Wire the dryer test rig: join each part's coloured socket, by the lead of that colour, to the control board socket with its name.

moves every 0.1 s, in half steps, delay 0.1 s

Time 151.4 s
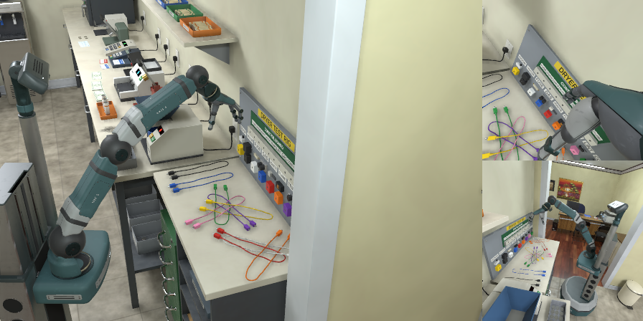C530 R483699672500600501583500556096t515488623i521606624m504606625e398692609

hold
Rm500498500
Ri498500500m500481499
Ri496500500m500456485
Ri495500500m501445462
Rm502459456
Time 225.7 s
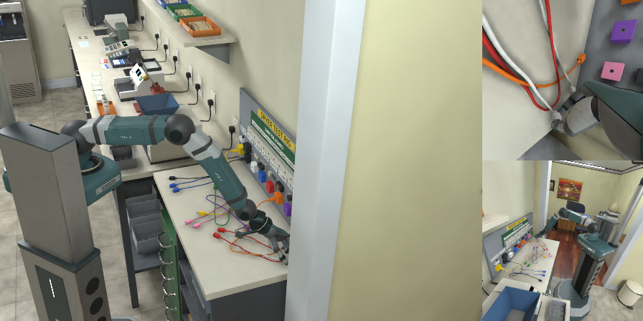C530 R539791591539567437568525569006t515532624i515562625m506544574e450675610

R495506497504504499500t501511497i502490497
R495506497507508495500t501507498i501493498m500500497
R497506496510512488500t501505499i501495499m500500497
R497506496514516484500t501504499i501496499m500500497
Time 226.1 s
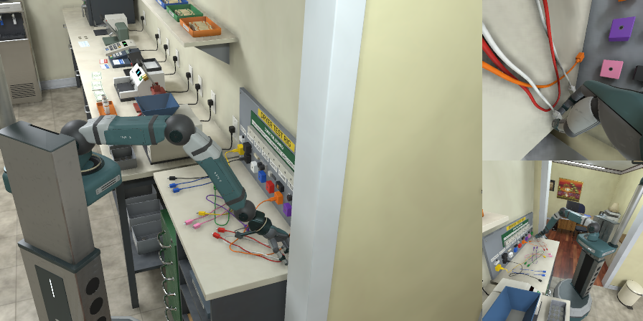C530 R539791591539568438573519566003t515534624i516561625m506544570e450675610

R497506496516516483500t501503499i501498499m500500497
R498506498516514483500t501502500i500499500m500500497
R500506498512510486500
R498506498507506491500m500500499
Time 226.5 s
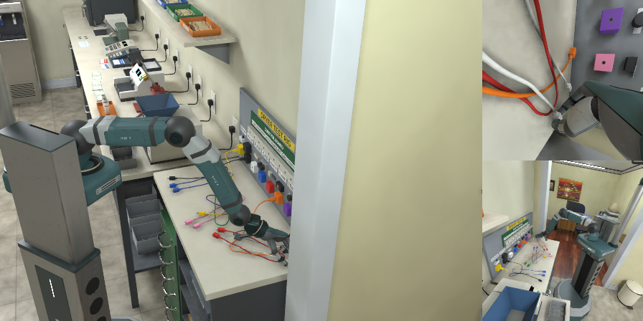C530 R539792591541569441580503560004t515533624i516560625m506544567e450677609

R498504498503504495500t501503499m500500501
Rm500500502
hold
hold
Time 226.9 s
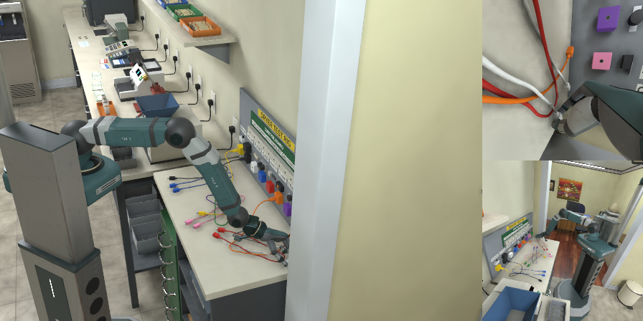C530 R539792591542569442581500558004t515534624i516561625m506544568e450677609

Rm500500501
hold
R500502498505504503500i500499500
R502502498511508508500m500500501
R501500496516512512500
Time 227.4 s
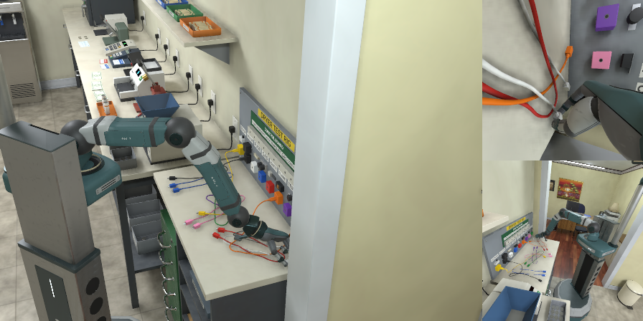C530 R539792591539572443583500556003t515534624i516561625m506544569e450676609

R503500495520516513500t501502500
R503500495524520515500
R503502495524520515500
R502502498516512510500
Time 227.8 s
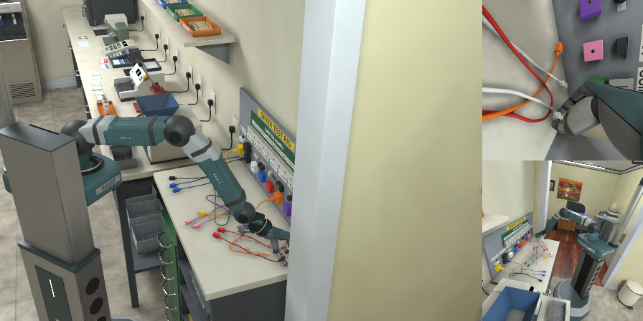C530 R539791591525584452589499545004t515534624i515561625m507544570e449675608

R500504498502502502500
R498506500487490494500
R494508501478482489500
R494508501476480487500
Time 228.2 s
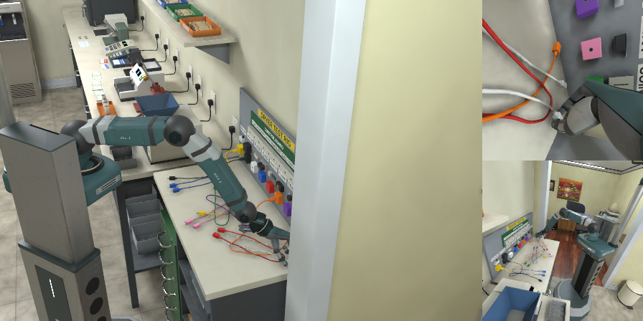C530 R539791591528582449588500548004t515534624i515561625m507544570e449675608

R494508501478484487500
R496508501482488491500
R498506500489492494500
hold
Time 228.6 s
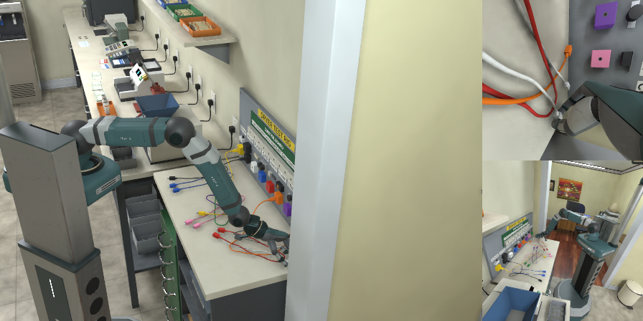C530 R539792591541570442582500558003t515534624i515561625m507544570e450677609

R498504500
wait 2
Rt502508498i501492498
R500500500t503517494i503484494m500500499
R498486500t504525490i505476490m500500497
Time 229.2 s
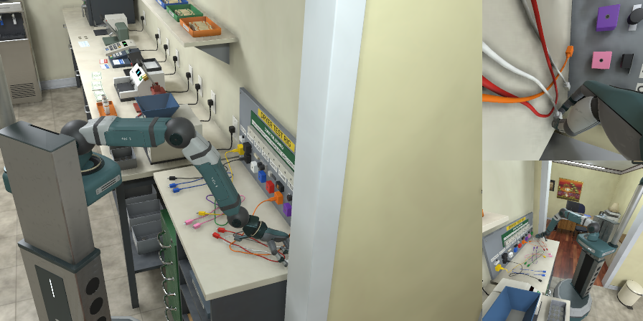C530 R539792591542570442581500558001t515536624i516560625m507544570e450677609

R498466500498498500500t503521492i504479491
R491438507496496501500t501513495i502487495m500500497
R478420515494494503500t501509497i502490497m500500497
R464412528493490507500t501511496i501488496m500500497
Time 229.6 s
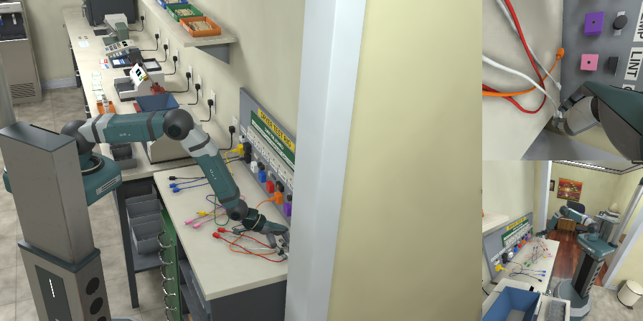C530 R536780593543569441580502560001t516536624i516560625m507544566e448665610

R451410536489486510500t501514495i502486495
R443412541487484510500t502516494i503483493m500501498
R442414545487482510500t502519493i503481492
R442424555487480510500t502521492i504478491
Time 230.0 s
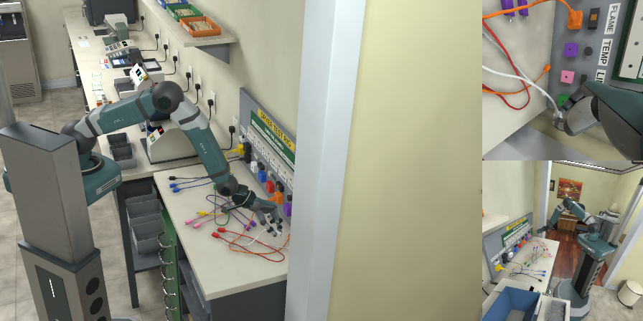C530 R525761602545566440572512568001t516536624i516559625m507545563e439644615

R441436563487476510500t503523490i505477490
R441450576487474510500
R440464586487472510500
R441478592487470508500
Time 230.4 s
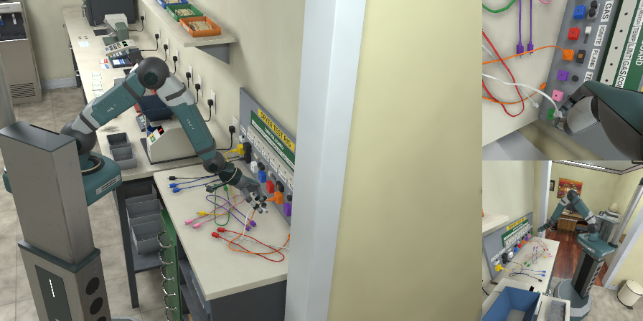C530 R513750617552564443557524579000t516537623i516559625m507545563e429630622

R444490597487468508500
R444496599489468508500
R446498599489468508500
R446496601489466506500
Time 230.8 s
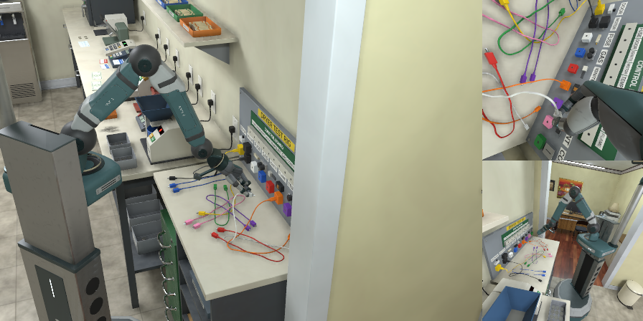C530 R501748638561562451536534587000t516537623i516559625m507545563e423624631

R444496601489466506500
R446496599490466503500
R448498597490466503500
R454498584490470503500
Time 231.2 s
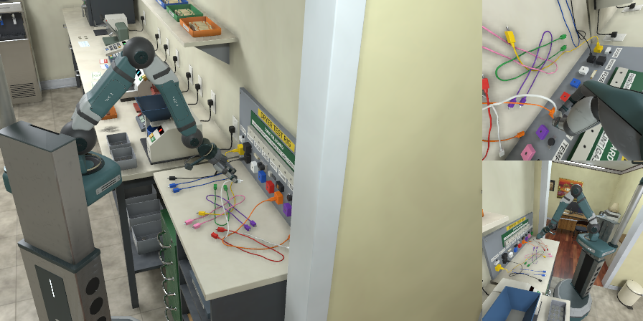C530 R492747656570560461515541590000t516537623i516559625m507545563e418622638

R462498568492476503500
R472498553494482503500t501519492i504479491
R480500539496486501500t500512496i502486495m500500499
R486500528498490500500t500509498i502489497
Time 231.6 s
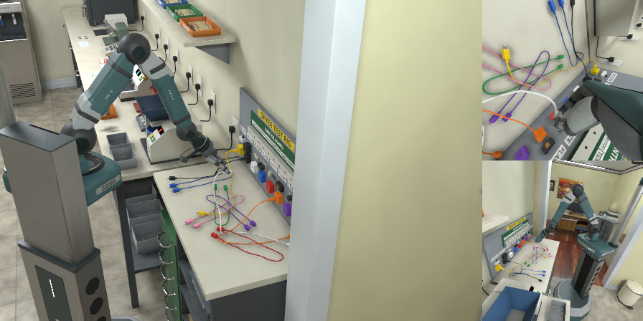C530 R484747670575559470499547589001t516536624i516560625m507545563e414621644

R489500520498494500500
R494498511
Rt501511496
R500500502500500500500
